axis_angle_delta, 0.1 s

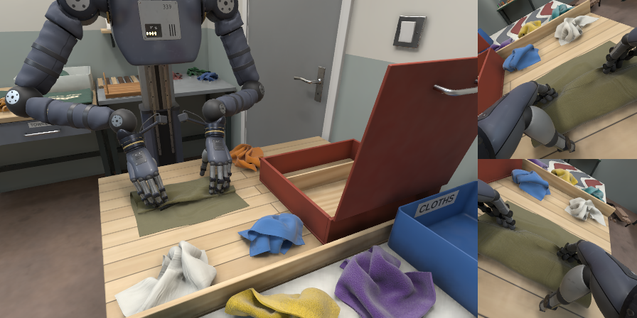R 413 -108 822, -5 24 -97, 100 1 -5, 90, tips 15 -6 125, 21 99 125, 4 99 125, -12 100 121, -28 100 105. L 419 38 823, -6 -24 -97, -100 0 6, 90, tips 15 5 125, 21 -99 125, 4 -99 125, -12 -100 122, -28 -99 105. Base. Camera 1165 -195 1304, -81 37 -46, 41 91 1

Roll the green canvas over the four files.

right position: 0.2 0.0 -0.1; rotation: 0.06 -1.00 0.00 0.5; gripper: 9.0; thumb: 0.0 0.0 0.0; index: 0.0 0.0 0.0; middle: 0.0 0.0 0.0; ring: 0.0 0.0 0.0; little: 0.0 0.0 0.0
left position: 0.2 0.0 -0.2; rotation: 0.06 -1.00 0.00 0.5; thumb: 0.0 0.0 0.0; index: 0.0 0.0 0.0; middle: 0.0 0.0 0.0; ring: 0.0 0.0 0.0; little: 0.0 0.0 0.0
base: 0.0 0.0 0.0
